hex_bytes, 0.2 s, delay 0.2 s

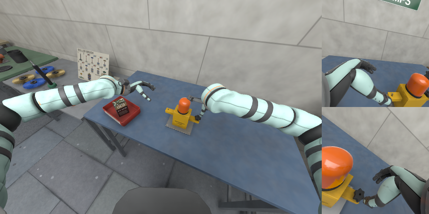R 208 399 341, -8 99 7, 61 0 80, 47, tips 12 10 104, 18 69 105, 4 69 105. L -49 346 414, 81 57 -14, -17 0 -99, 75, tips 13 5 105, 18 -82 105, 3 -83 105. Base. Camera 1390, 0 73 68, 100 0 0

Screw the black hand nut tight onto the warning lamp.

75E9007718079C2816699800800800800800800800800800803800804800800800142800800800800800800800800800800800800
